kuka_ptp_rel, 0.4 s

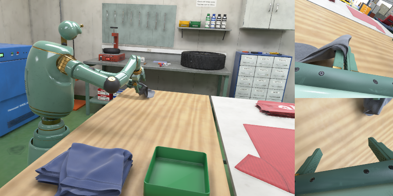R joints 75 53 -48 107 106 -99 -55, 582 -239 160, 40 33 -86, 65 56 52, 110. L joints 72 22 -72 77 83 -14 -2, 677 -44 97, 56 -80 -22, -77 -60 22, 4. Torso joints 232. Base. Camera -96 -1660 525, 44 85 -28, 89 -45 5

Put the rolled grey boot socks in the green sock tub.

R: PTP_REL {A1 0.18, A2 0.06, A3 0.02, A4 0.12, A5 0.17, A6 -0.14, A7 0.16}
L: PTP_REL {A1 -3.23, A2 -2.70, A3 5.38, A4 -2.72, A5 11.53, A6 -0.07, A7 -30.28}
L: GRIP(0.1)
SET_torso({t1 -1.0})
